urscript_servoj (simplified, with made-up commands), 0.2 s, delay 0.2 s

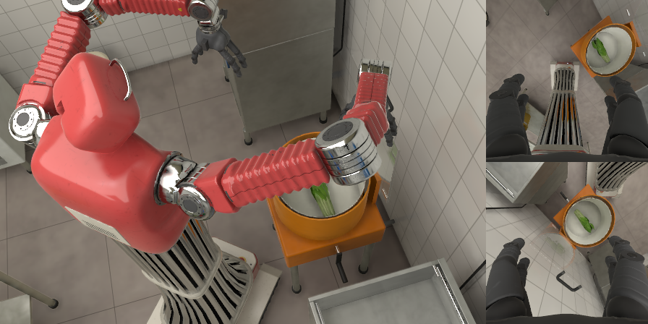R joints -25 125 3 100 -60 62 102, 431 -496 1282, 0 0 -100, 0 100 0, 126, tips 18 -74 147, 18 74 147, -18 74 147, -18 -74 147. L joints 104 11 -94 88 -76 89 -14, 471 -28 1333, 0 0 -100, 0 -100 0, 126, tips 18 74 147, 18 -74 147, -18 -74 147, -18 74 147. Torso joints 715. Camera -327 -649 2479, 39 31 -87, 43 -90 -13
right: servoj([-0.4342, 2.1881, 0.0584, 1.7507, -1.0389, 1.0867, 1.7745])
right: rq_move(0)
right: set_thumb([0.018, -0.074, 0.147])
right: set_index([0.018, 0.074, 0.147])
right: set_middle([-0.018, 0.074, 0.147])
right: set_ring([-0.018, -0.074, 0.147])
left: servoj([1.8203, 0.1991, -1.6455, 1.5388, -1.3265, 1.5544, -0.2408])
left: rq_move(0)
left: set_thumb([0.018, 0.074, 0.147])
left: set_index([0.018, -0.074, 0.147])
left: set_middle([-0.018, -0.074, 0.147])
left: set_ring([-0.018, 0.074, 0.147])
set_torso([0.715])

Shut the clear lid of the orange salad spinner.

right: servoj([-0.3939, 2.1318, 0.0407, 1.7572, -1.0569, 1.0631, 1.7203])
right: rq_move(14)
right: set_thumb([0.018, -0.067, 0.147])
right: set_index([0.018, 0.067, 0.147])
right: set_middle([-0.018, 0.067, 0.147])
right: set_ring([-0.018, -0.067, 0.147])
left: servoj([1.8169, 0.1913, -1.6474, 1.5344, -1.3290, 1.5517, -0.2380])
left: rq_move(14)
left: set_thumb([0.018, 0.067, 0.147])
left: set_index([0.018, -0.066, 0.147])
left: set_middle([-0.018, -0.066, 0.147])
left: set_ring([-0.018, 0.066, 0.147])
